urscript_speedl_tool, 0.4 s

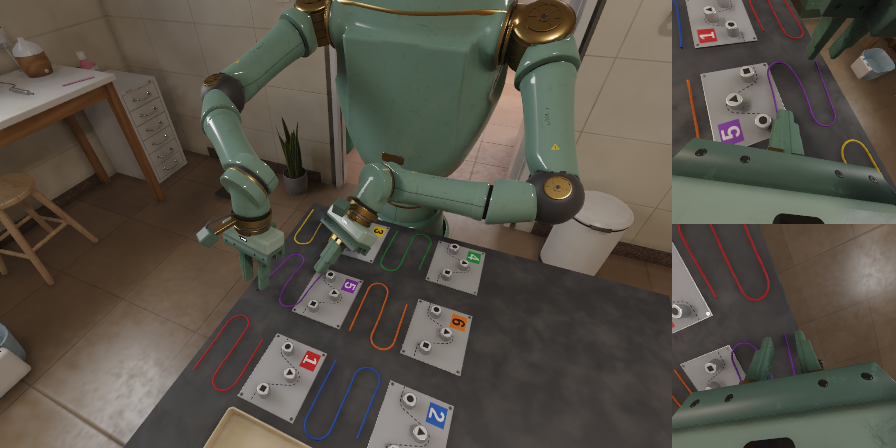R -179 541 443, -11 98 -18, -83 1 56, 31. L -52 554 478, -60 68 -42, -58 0 82, 0. Camera 1374, -3 67 74, 100 4 0

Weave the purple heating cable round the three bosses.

speedl(in_tool([-0.007, -0.001, 0.025, 0.00, 0.00, 0.00]), a=5) # right
rq_move(222) # right
speedl(in_tool([-0.001, 0.000, 0.001, 0.00, 0.00, 0.00]), a=5) # left
rq_move(255) # left
